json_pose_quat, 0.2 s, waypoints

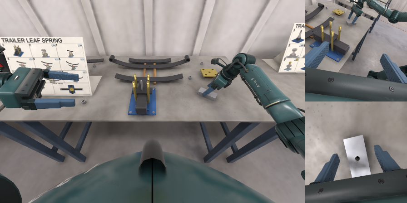R 593 -306 43, 22 30 -93, 80 -59 0, 75. L 362 231 258, 30 -89 -34, -94 -33 4, 110. Base. Head 0 48. Camera 108 0 483, 67 0 -74, 0 -100 0
{"right": {"position": [0.593, -0.306, 0.043], "rotation": [0.087, -0.876, -0.442, -0.170], "gripper": 0.075}, "left": {"position": [0.362, 0.231, 0.258], "rotation": [0.346, 0.674, -0.463, 0.461], "gripper": 0.110}, "base": [0.000, 0.000, 0.000], "head": [-0.002, 0.839]}

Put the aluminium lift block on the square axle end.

{"right": {"position": [0.593, -0.306, 0.029], "rotation": [0.088, -0.878, -0.441, -0.166]}, "head": [-0.002, 0.836]}
